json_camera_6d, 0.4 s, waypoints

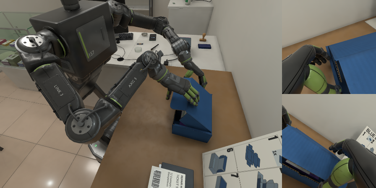R 172 18 595, 26 72 65, 91 4 -41, 96, tips 15 -12 123, 21 104 125, 4 106 126, -13 107 122, -28 104 103. L 273 -32 735, -8 93 37, -97 -17 20, 70, tips 18 -3 124, 21 -88 125, 4 -87 125, -13 -89 122, -28 -90 109. Base. Camera 609, -6 -69 -72
{"right": {"position": [0.172, 0.018, 0.595], "rotation": [0.322, -0.697, 0.640, 0.911, 0.044, -0.410], "gripper": 0.096, "thumb": [0.015, -0.012, 0.123], "index": [0.021, 0.104, 0.125], "middle": [0.004, 0.106, 0.126], "ring": [-0.013, 0.107, 0.122], "little": [-0.028, 0.104, 0.103]}, "left": {"position": [0.273, -0.032, 0.735], "rotation": [-0.247, 0.341, -0.907, -0.966, -0.167, 0.200], "gripper": 0.070, "thumb": [0.018, -0.003, 0.124], "index": [0.021, -0.088, 0.125], "middle": [0.004, -0.087, 0.125], "ring": [-0.013, -0.089, 0.122], "little": [-0.028, -0.090, 0.109]}, "base": [0.000, 0.000, 0.000]}

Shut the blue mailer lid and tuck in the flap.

{"right": {"position": [0.174, 0.019, 0.596], "rotation": [0.322, -0.697, 0.640, 0.911, 0.044, -0.410], "gripper": 0.096, "thumb": [0.015, -0.012, 0.123], "index": [0.021, 0.106, 0.125], "middle": [0.004, 0.106, 0.125], "ring": [-0.013, 0.107, 0.122], "little": [-0.028, 0.105, 0.102]}, "left": {"position": [0.270, -0.022, 0.744], "rotation": [-0.249, 0.349, -0.903, -0.965, -0.170, 0.200], "gripper": 0.054, "thumb": [0.015, -0.007, 0.125], "index": [0.021, -0.087, 0.126], "middle": [0.004, -0.088, 0.125], "ring": [-0.013, -0.088, 0.122], "little": [-0.028, -0.090, 0.109]}, "base": [0.000, 0.000, 0.000]}
